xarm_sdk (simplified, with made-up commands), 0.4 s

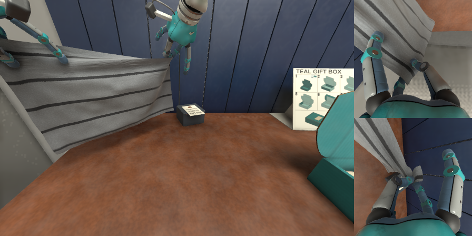R 627 19 322, 66 35 -67, 67 -68 30, 0, tips 0 -5 122, 75 0 122, 0 5 122, -76 0 122. L 417 316 314, 40 29 -87, -70 -51 -50, 0, tips 0 1 124, 75 0 122, 0 -8 124, -76 0 122. Base. Head 0 28. Camera 168 0 322, 88 0 -47, 0 -100 0
right.set_servo_cartesian([627.0, 19.2, 321.8, 155.9, -43.2, 61.5])
right.set_gripper_position(0)
right.move_thumb(0.0, -5.1, 121.9)
right.move_index(75.3, 0.0, 121.7)
right.move_middle(0.0, 5.3, 121.9)
right.move_ring(-75.5, 0.0, 122.0)
left.set_servo_cartesian([417.0, 315.9, 314.0, -150.2, 0.2, -54.0])
left.set_gripper_position(0)
left.move_thumb(0.0, 1.5, 124.3)
left.move_index(75.2, 0.0, 121.6)
left.move_middle(0.0, -7.7, 123.9)
left.move_ring(-75.6, 0.0, 121.6)
base.move(0.0, 0.0, 0.0)
head.move(0.1, 28.0)

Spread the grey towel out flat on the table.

right.set_servo_cartesian([631.6, 21.9, 272.4, 157.4, -42.2, 59.5])
right.move_thumb(0.0, 9.3, 112.9)
right.move_index(75.7, 0.0, 122.1)
right.move_middle(0.0, -15.7, 107.8)
right.move_ring(-75.2, 0.0, 122.1)
left.set_servo_cartesian([420.4, 318.9, 265.6, -154.3, 0.3, -54.0])
left.move_thumb(0.0, -17.5, 111.3)
left.move_index(74.8, 0.0, 121.7)
left.move_middle(0.0, 17.2, 106.9)
left.move_ring(-76.2, 0.0, 121.4)
head.move(0.1, 28.1)
